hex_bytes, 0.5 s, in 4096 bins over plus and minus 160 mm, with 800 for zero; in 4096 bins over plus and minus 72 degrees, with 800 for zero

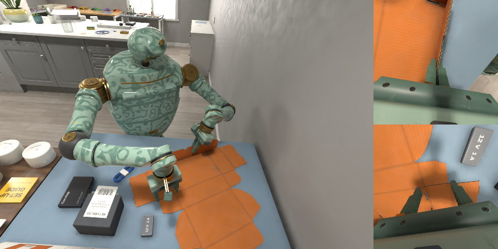R -42 627 359, 6 100 3, -88 6 -46, 66. L 66 642 603, -38 90 -20, -44 2 90, 2. Base. Camera 690, 3 63 78, 100 -5 0

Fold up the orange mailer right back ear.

81B82EA347F2800814659800800800800800800FEE800800800
